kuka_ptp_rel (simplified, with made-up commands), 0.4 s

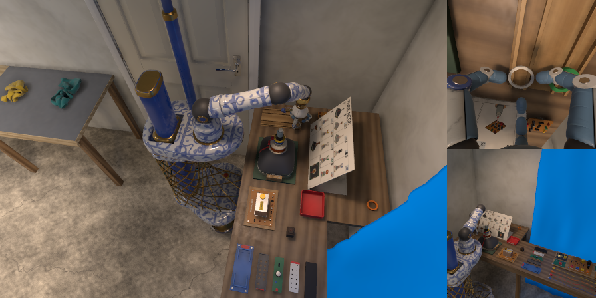R joints -6 70 40 85 -56 47 -4, 505 278 35, 0 0 -100, 31 95 0, 52, tips 0 -34 135, 29 17 135, -29 17 134. Torso joints 590. Base. Camera 390 -774 1366, -17 51 -84, 98 20 -8

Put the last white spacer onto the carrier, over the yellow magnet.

PTP_REL {A1 -1.18, A2 2.51, A3 -1.82, A4 -1.53, A5 -0.79, A6 -1.85, A7 1.04}
GRIP(51.7)
